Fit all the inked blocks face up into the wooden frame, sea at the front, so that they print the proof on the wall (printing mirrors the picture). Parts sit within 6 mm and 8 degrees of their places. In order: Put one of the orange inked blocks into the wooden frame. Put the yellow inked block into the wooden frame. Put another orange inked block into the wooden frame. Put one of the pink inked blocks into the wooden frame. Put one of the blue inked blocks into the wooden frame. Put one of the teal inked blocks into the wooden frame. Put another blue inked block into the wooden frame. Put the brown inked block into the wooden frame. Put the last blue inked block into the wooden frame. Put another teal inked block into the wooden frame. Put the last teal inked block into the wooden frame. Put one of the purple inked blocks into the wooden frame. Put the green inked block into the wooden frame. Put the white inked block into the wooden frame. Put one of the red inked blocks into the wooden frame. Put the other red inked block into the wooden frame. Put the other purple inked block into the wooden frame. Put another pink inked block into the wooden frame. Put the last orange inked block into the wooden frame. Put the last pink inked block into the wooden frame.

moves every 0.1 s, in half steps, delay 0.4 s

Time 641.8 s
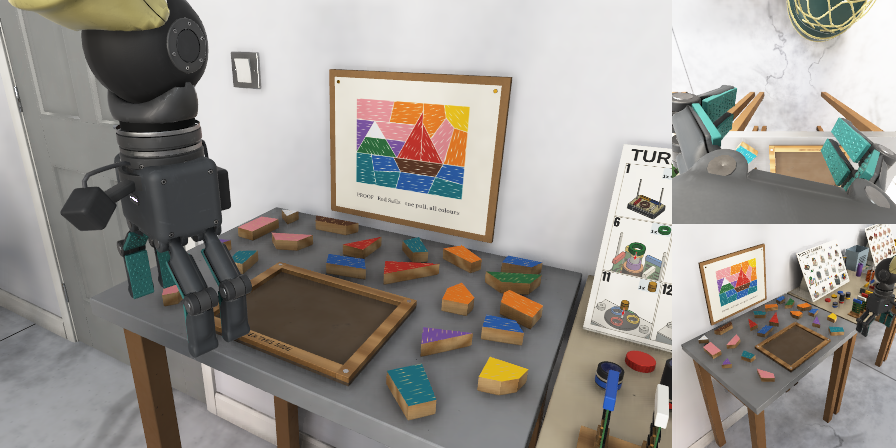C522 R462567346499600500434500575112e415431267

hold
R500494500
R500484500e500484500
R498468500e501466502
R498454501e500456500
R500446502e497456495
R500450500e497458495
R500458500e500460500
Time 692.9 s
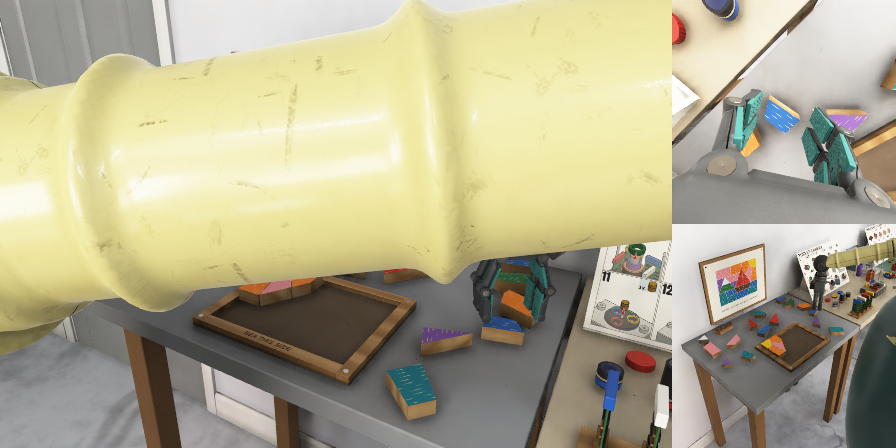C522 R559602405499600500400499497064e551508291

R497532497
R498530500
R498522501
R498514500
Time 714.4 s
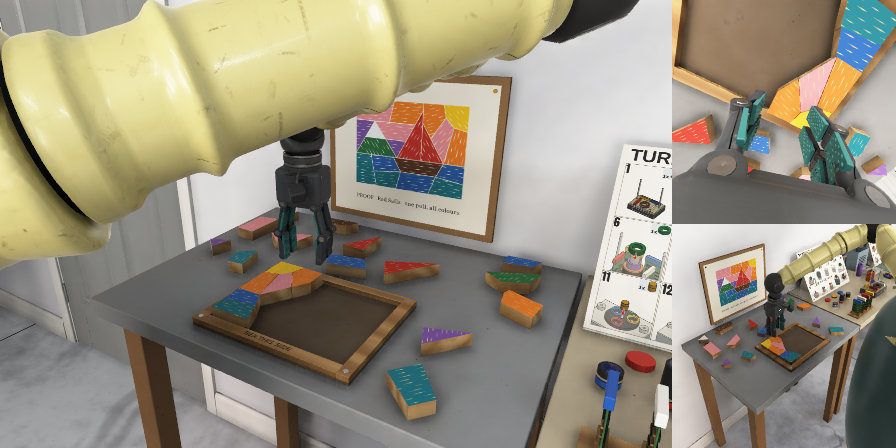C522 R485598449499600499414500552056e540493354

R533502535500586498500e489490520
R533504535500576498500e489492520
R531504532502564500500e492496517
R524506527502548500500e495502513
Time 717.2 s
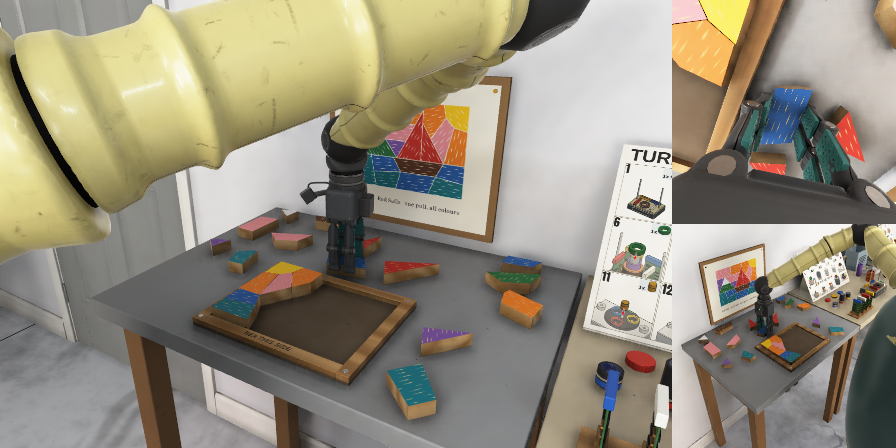C522 R502611465499600499534501594039e536496365

hold
R500498500
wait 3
R498488500
R499476498500498500500
R494460490500492500500e502484484
R488450481500482500500e507484473
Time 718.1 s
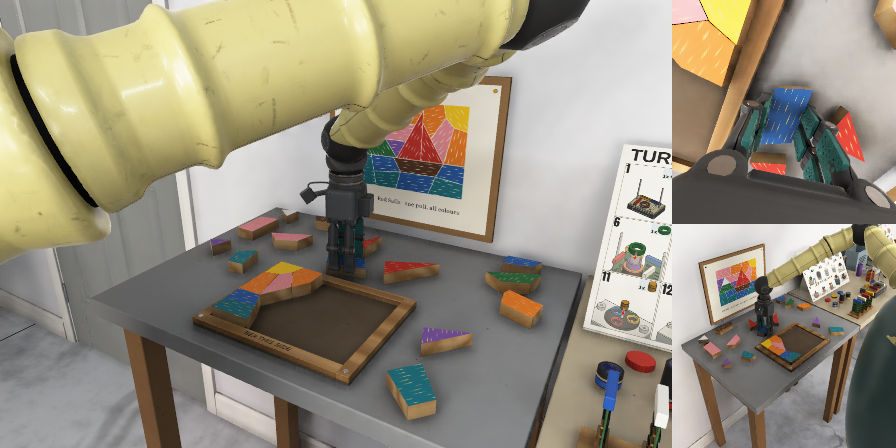C522 R502611465499600499534501594039e536496365

R480456466498460500500e511486466
R473474452498438500500e513492464
R470488447500420500500e513498464
R468494447500412500500e515504463
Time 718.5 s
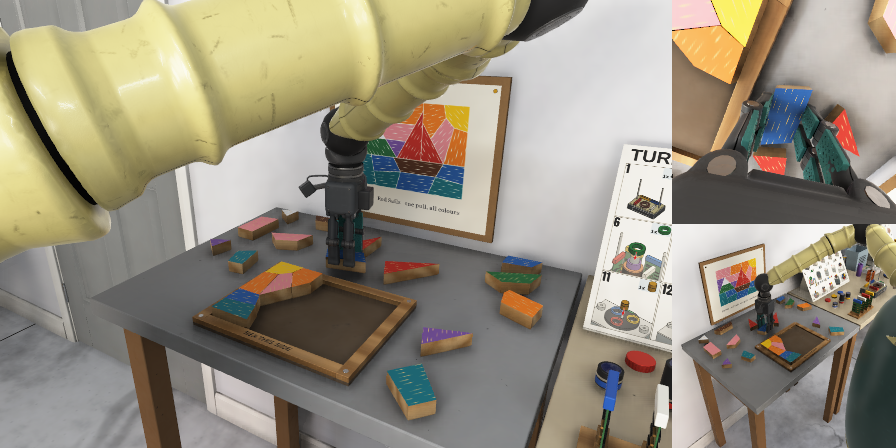C522 R501605464499600500530501595039e537493361

R467500449498410500500e514508468
R471502452498408500500e514510470
R472500454498408501500e514512470
R472500454498408501500e511508474
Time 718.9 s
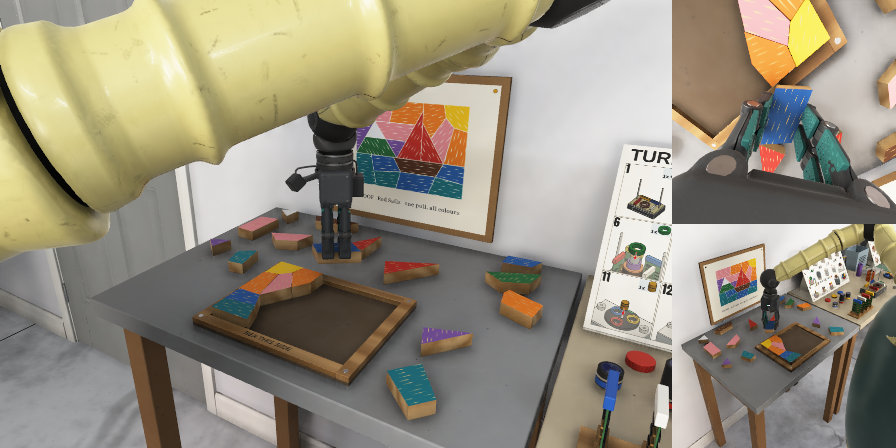C522 R494599452500600500471500596039e540492353

R474500454498408500500e511508474
R474500456500408500500e511510472
R472500456500408500500e508506475
R472500454498408500500e508506475
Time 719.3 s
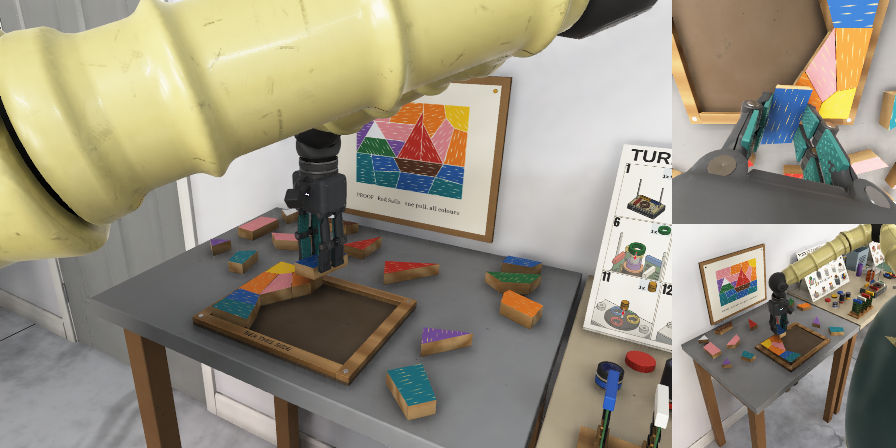C522 R489600443500600499421500561039e543494346

R471500452498408500500e508506475
R469500449498410501500e509506473
R469500449500414502500e506504475
R471502450500424500500e506506477
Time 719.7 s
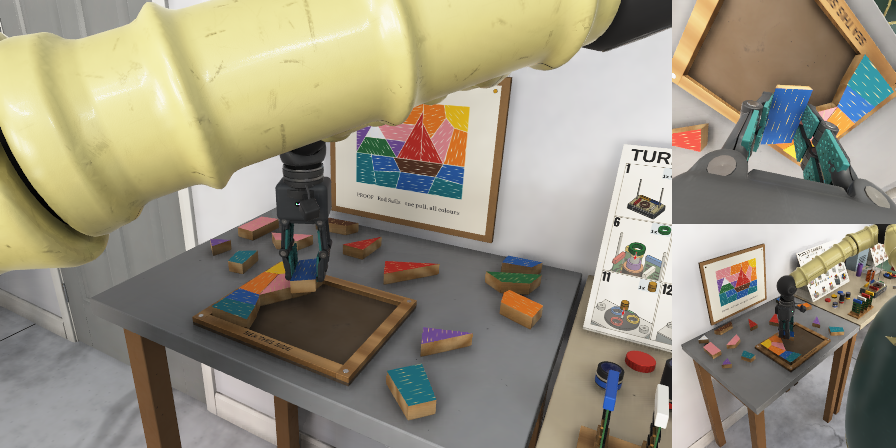C522 R483600432500600499400500495039e545495340

R474504454498440500500e507506479
R477506461498456500500
R484506473498474500500
R489504485
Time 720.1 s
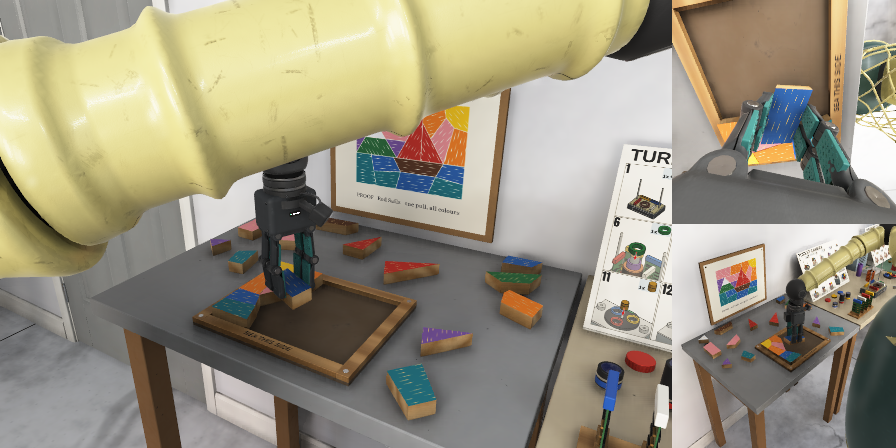C522 R477600421500600499425499434039e547497334

R494504492500498502500
R497504495
R499502498
hold
